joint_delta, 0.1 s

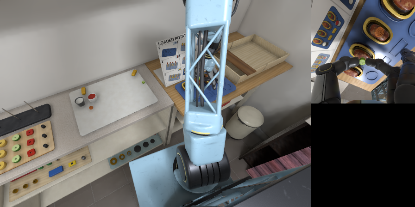R joints 9 30 -32 114 24 41 87, 545 -334 79, 1 -1 -100, -79 -61 0, 14, tips 0 -22 158, 30 109 169, 0 16 160, -30 109 169. Torso joints 481. Camera 8 178 761, 54 -20 -82, -35 -94 0

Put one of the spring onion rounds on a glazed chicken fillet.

R507510508504510486492486t500503499m500496498
